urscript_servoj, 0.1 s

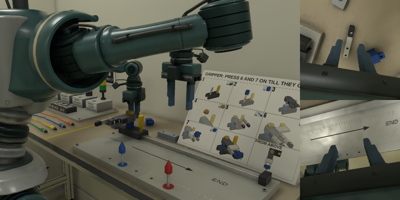R joints 117 67 -111 125 -79 88 55, 358 -268 182, -1 0 -100, 3 -100 0, 55. L joints 78 24 -91 83 79 -83 -15, 501 91 34, 1 1 -100, 97 26 1, 32. Torso joints 407. Base. Camera -284 -775 388, 69 68 -23, 70 -71 0
servoj([2.0453, 1.1677, -1.9397, 2.1878, -1.3745, 1.5297, 0.9560]) # right
rq_move(129) # right
servoj([1.3644, 0.4200, -1.5914, 1.4550, 1.3851, -1.4518, -0.2604]) # left
rq_move(180) # left
set_torso([0.407])
set_base([0.000, 0.000, 0.0000])

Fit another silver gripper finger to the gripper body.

servoj([1.3610, 0.4198, -1.5927, 1.4540, 1.3819, -1.4476, -0.2634]) # left
